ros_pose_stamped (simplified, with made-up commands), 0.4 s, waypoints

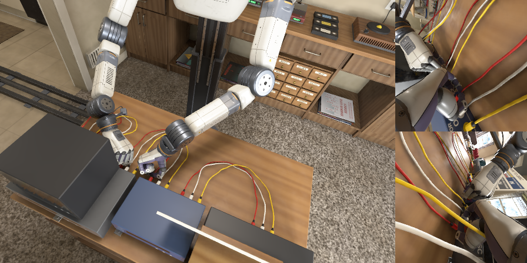R 600 -129 822, 54 1 -84, 17 98 12, 0, tips 18 39 106, 20 48 107, 7 45 63, -10 43 56, -22 42 51. L 604 -1 821, 54 16 -83, 8 97 24, 0, tips 18 -36 105, 20 -50 106, 7 -45 63, -10 -43 56, -22 -42 51. Camera 916 187 1572, -60 -10 -79, -30 95 10
right_pose: {position: {x: 0.5996, y: -0.1285, z: 0.8221}, orientation: {x: 0.100, y: 0.954, z: 0.034, w: 0.281}}
right_gripper: {position: 0.0000}
right_thumb: {thumb_x: 0.0178, thumb_y: 0.0387, thumb_z: 0.1060}
right_index: {index_x: 0.0198, index_y: 0.0483, index_z: 0.1071}
right_middle: {middle_x: 0.0067, middle_y: 0.0450, middle_z: 0.0626}
right_ring: {ring_x: -0.0101, ring_y: 0.0425, ring_z: 0.0559}
right_little: {little_x: -0.0219, little_y: 0.0415, little_z: 0.0506}
left_pose: {position: {x: 0.6042, y: -0.0010, z: 0.8209}, orientation: {x: 0.075, y: 0.952, z: 0.106, w: 0.276}}
left_gripper: {position: 0.0000}
left_thumb: {thumb_x: 0.0185, thumb_y: -0.0365, thumb_z: 0.1052}
left_index: {index_x: 0.0198, index_y: -0.0496, index_z: 0.1064}
left_middle: {middle_x: 0.0068, middle_y: -0.0452, middle_z: 0.0630}
left_ring: {ring_x: -0.0100, ring_y: -0.0426, ring_z: 0.0561}
left_little: {little_x: -0.0217, little_y: -0.0417, little_z: 0.0510}

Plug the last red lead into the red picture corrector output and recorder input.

right_pose: {position: {x: 0.6033, y: -0.1287, z: 0.8207}, orientation: {x: 0.100, y: 0.954, z: 0.034, w: 0.280}}
right_thumb: {thumb_x: 0.0198, thumb_y: 0.0553, thumb_z: 0.0957}
right_index: {index_x: 0.0228, index_y: 0.0336, index_z: 0.0953}
right_middle: {middle_x: 0.0068, middle_y: 0.0450, middle_z: 0.0625}
right_ring: {ring_x: -0.0100, ring_y: 0.0424, ring_z: 0.0559}
right_little: {little_x: -0.0215, little_y: 0.0416, little_z: 0.0505}
left_pose: {position: {x: 0.6120, y: -0.0017, z: 0.8217}, orientation: {x: 0.074, y: 0.952, z: 0.106, w: 0.277}}
left_thumb: {thumb_x: 0.0195, thumb_y: -0.0530, thumb_z: 0.0967}
left_index: {index_x: 0.0227, index_y: -0.0350, index_z: 0.0969}
left_ring: {ring_x: -0.0101, ring_y: -0.0432, ring_z: 0.0559}
left_little: {little_x: -0.0214, little_y: -0.0417, little_z: 0.0509}
